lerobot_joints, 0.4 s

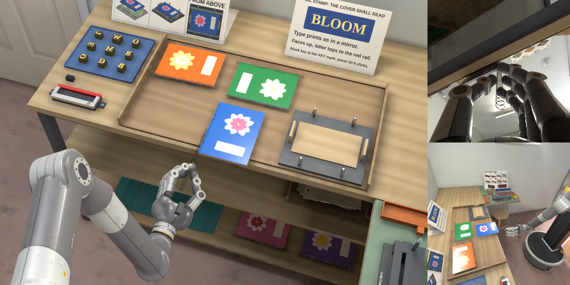R joints -24 88 -21 102 57 -112 -1, 726 -3 19, 100 0 0, 0 87 48, 8, tips 0 -15 175, 30 6 176, 0 16 179, -30 7 176. Torso joints 823. Base. Camera -32 -344 1303, 56 19 -81, 32 -95 -1
{"j1.pos": -23.5, "j2.pos": 88.0, "j3.pos": -21.4, "j4.pos": 102.3, "j5.pos": 57.4, "j6.pos": -111.6, "j7.pos": -1.1, "grip.pos": 5, "thumb_x.pos": 0.0, "thumb_y.pos": -15.4, "thumb_z.pos": 175.3, "index_x.pos": 30.3, "index_y.pos": 6.2, "index_z.pos": 176.2, "middle_x.pos": 0.0, "middle_y.pos": 15.9, "middle_z.pos": 178.9, "ring_x.pos": -30.3, "ring_y.pos": 6.6, "ring_z.pos": 176.1, "t1.pos": 822.9, "forward.pos": 0.0, "left.pos": 0.0, "turn_left.pos": 0.0}

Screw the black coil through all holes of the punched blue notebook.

{"j1.pos": -10.7, "j2.pos": 84.7, "j3.pos": -10.3, "j4.pos": 102.0, "j5.pos": 48.6, "j6.pos": -116.9, "j7.pos": 39.1, "grip.pos": 0, "thumb_x.pos": 0.0, "thumb_y.pos": -8.7, "thumb_z.pos": 172.3, "index_x.pos": 30.3, "index_y.pos": 5.9, "index_z.pos": 176.2, "middle_x.pos": 0.0, "middle_y.pos": 6.7, "middle_z.pos": 175.8, "ring_x.pos": -30.3, "ring_y.pos": 6.3, "ring_z.pos": 176.0, "t1.pos": 822.9, "forward.pos": -0.1, "left.pos": 0.0, "turn_left.pos": 0.0}
